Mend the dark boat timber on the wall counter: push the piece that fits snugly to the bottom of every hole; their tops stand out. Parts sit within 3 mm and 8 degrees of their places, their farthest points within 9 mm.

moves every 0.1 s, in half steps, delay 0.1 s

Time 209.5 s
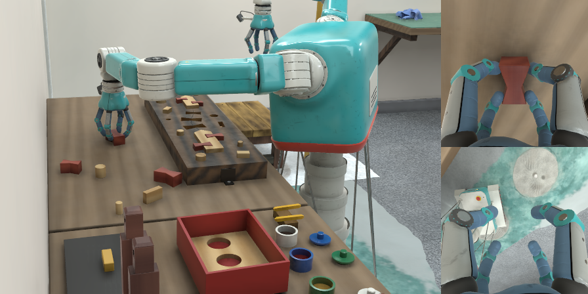C521 R534604768501600500595499531060t500464623i536500623m500537623r463500624e608555791 L423643644499600500519500598045t500529624i530500624m500470623r472500624e467584581

Lt500493499m500506500r500500499
Lt500493499m500506499
Lt500492497i488500497m500511496r511500497
Lt500479490i469500486m500529485r530500485
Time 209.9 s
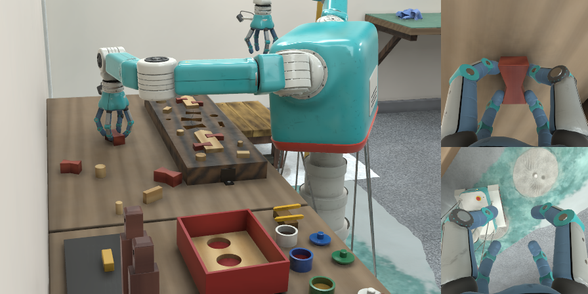C521 R534604768501600500595499531060t500464623i536500623m500537623r463500624e608555791 L423643644499600500519500598041t500526624i531500623m500472624r472500623e467584580

L510496503t500468480i456500471m500542470r542500470
L510480503t500466477i455500466m500544466r543500466
L512458503i456500467m500545465r543500466
L522438506500496500500
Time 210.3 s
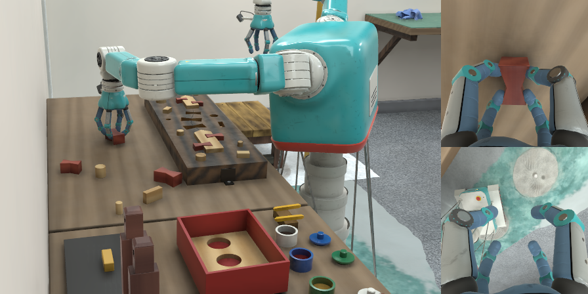C521 R534604768501600500595499531060t500464623i536500623m500537623r463500624e608555791 L423640644499600500519500598036t500524623i527500623m500474623r477500622e467582580

L535428511500486500500r542500466
L562438522500472500500
L587458532500458500500
L599480537500450500500
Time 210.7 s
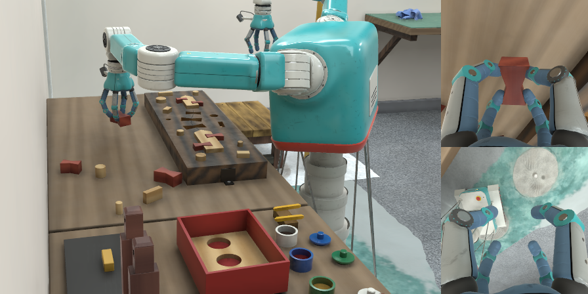C521 R534604768501600500595499531060t500464623i536500623m500537623r463500624e608555791 L431627647499600500504500600036t500524623i527500623m500474623r477500622e468576579

L603492538500448498500
L603498540500448498500
L603498540500446500500
L603500540500446500500
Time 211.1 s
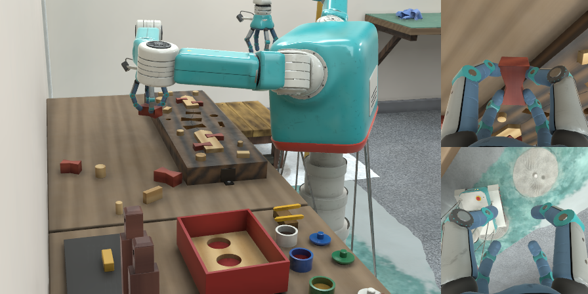C521 R534604768501600500595499531060t500464623i536500623m500537623r463500624e608555791 L452625656499600500466500594036t500524623i527500623m500474623r477500622e468575583

L601500538500448500500
L587500532500454500500
L570500525500464500500
L549500517500476498500
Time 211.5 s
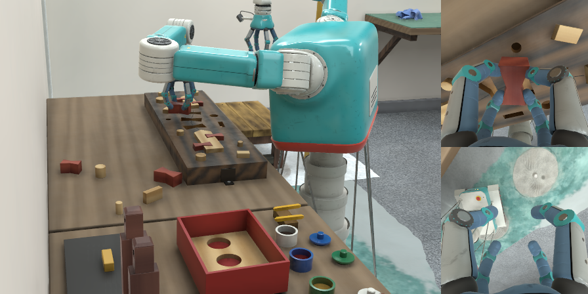C521 R534604768501600500595499531060t500464623i536500623m500537623r463500624e608555791 L471625664499600500436500577036t500524623i527500623m500474623r477500622e467574591

L529500509500484498500
L516500503
hold
hold
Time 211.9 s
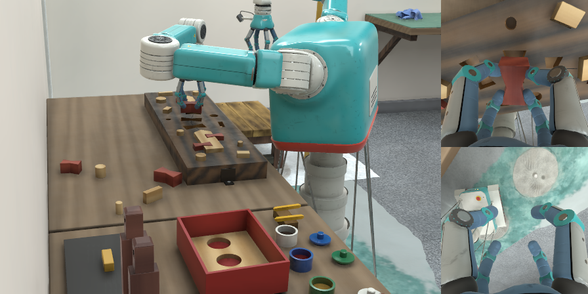C521 R534604768501600500595499531060t500464623i536500623m500537623r463500624e608555791 L477625666500600500429500570036t500524623i527500623m500474623r477500622e467574593

hold
L502518500488500495500
L502532502477500492500
L504532504482500494500
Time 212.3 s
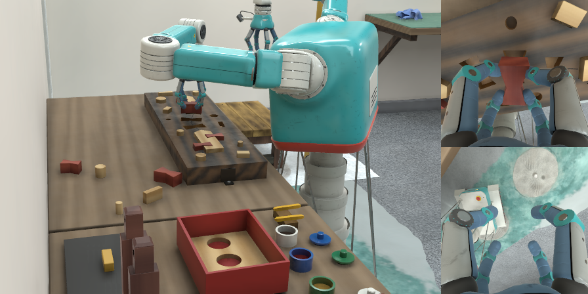C521 R534604768501600500595499531060t500464623i536500623m500537623r463500624e608555791 L476628666502600494429506570036t500524623i527500623m500474623r477500622e468576597

L504520502494500497500
L502510500
L500504502
L500502504504500502500
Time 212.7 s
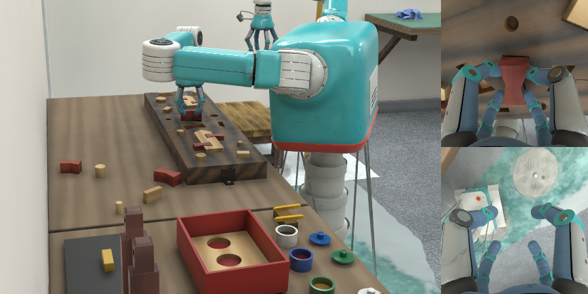C521 R534604768501600500595499531060t500464623i536500623m500537623r463500624e608555791 L476631666504599488429511570036t500524623i527500623m500474623r477500622e468577599

L500502504506500505500
L500504502509500507500
L502508500511500507500
L502510498511500507500
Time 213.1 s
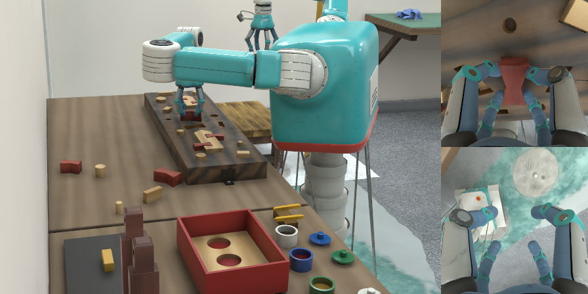C521 R534604768501600500595499531060t500464623i536500623m500537623r463500624e608555791 L476631666502600493429507570036t500524623i527500623m500474623r477500622e467577597

L502514498509500507500
L504516498
L504516498
L504514498
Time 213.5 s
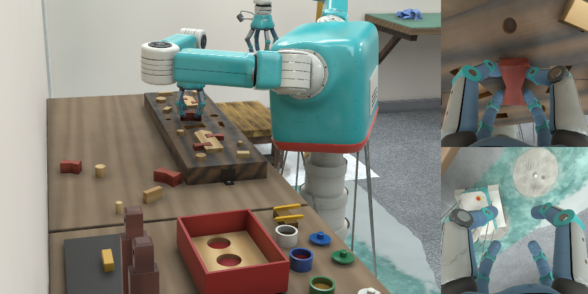C521 R534604768501600500595499531060t500464623i536500623m500537623r463500624e608555791 L476633666499600497429501570036t500524623i527500623m500474623r477500622e467578595

hold
hold
hold
L504516498
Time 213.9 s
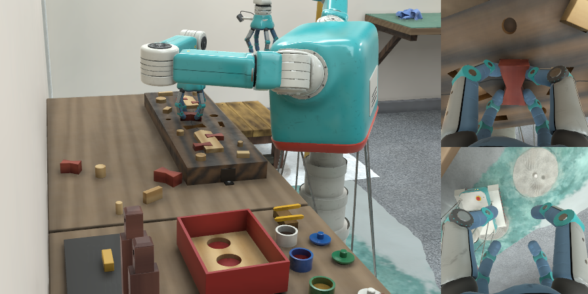C521 R534604768501600500595499531060t500464623i536500623m500537623r463500624e608555791 L476633666499600498429501570036t500524623i527500623m500474623r477500622e467579594

L504526498500500502500
L504528498
L502524500
hold
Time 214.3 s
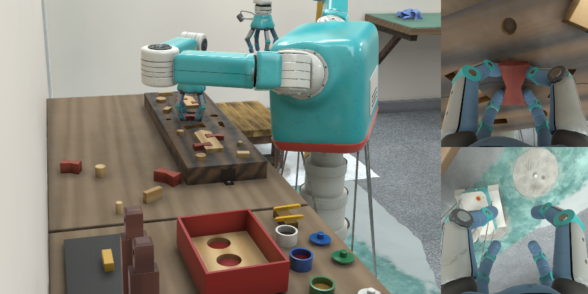C521 R534604768501600500595499531060t500464623i536500623m500537623r463500624e608555791 L476635666498600498429500570036t500524623i527500623m500474623r477500622e467579595

hold
hold
L504512498t500471481i459500471m500542470r539500471
L504502498t500486492i476500488m500524487r521500488
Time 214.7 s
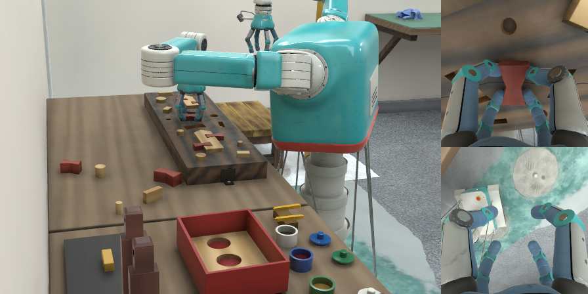C521 R534604768501600500595499531060t500464623i536500623m500537623r463500624e608555791 L476635666498600498429500570036t500524622i527500623m500474623r477500622e467579595

Lt500507500i500500499m500499499r496500500
L504500500t500514501i510500500m500488500r485500501
Lt500515501i512500500m500487500r483500501
L504500500t500513501i512500501m500487501r483500502
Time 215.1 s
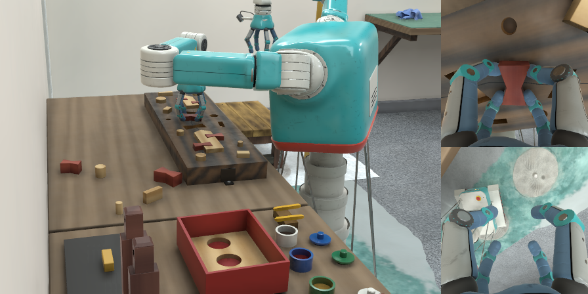C521 R534604768501600500595499531060t500464623i536500623m500537623r463500624e608555791 L476635666498600497429500570051t500533623i532500623m500468623r471500622e467579595

Lt500504500i506500500m500495500r487500501
Lt500503500i505500500m500495500r485500500
L508504499t500510500i511500500m500489500r477500499
L510498497t500518500i518500500m500481500r468500497
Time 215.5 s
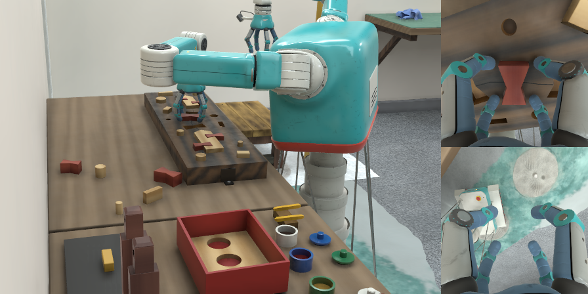C521 R534604768501600500595499531060t500464623i536500623m500537623r463500624e608555791 L476635666498600498429500570069t500541623i542500623m500459623r457500622e467579594

L508480497502500498500t500524500i524500500m500476500r461500493
L503462492504498496500t500519500i520500500m500480500r475500496
L495460465504494496500t500512499r497500501
L488468435502488498500r509500504
